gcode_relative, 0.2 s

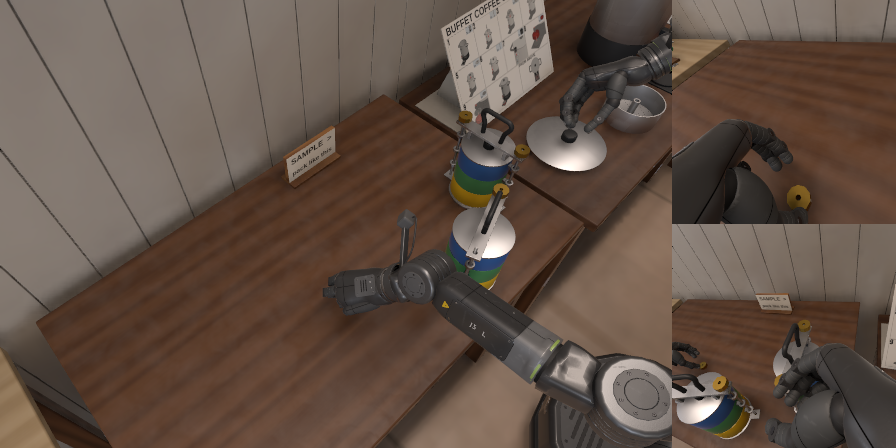R 543 -72 271, -4 75 -66, 98 -10 -18, 20, tips 15 29 124, 21 65 125, 4 64 125, -12 65 121, -27 68 110. L 750 346 49, 21 -27 -94, -78 -63 1, 46, tips 15 -16 124, 24 -77 126, 7 -77 125, -10 -40 66, -21 -39 60. Base. Camera 507 728 883, 35 -47 -81, -81 -58 -1

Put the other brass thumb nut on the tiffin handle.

T1 G91 G1 X0.0 Y0.0 Z0.0 A0.0 B0.0 C0.0 S20.7
T2 G91 G1 X-2.4 Y-2.2 Z-11.8 A0.3 B0.0 C0.0 S46.1
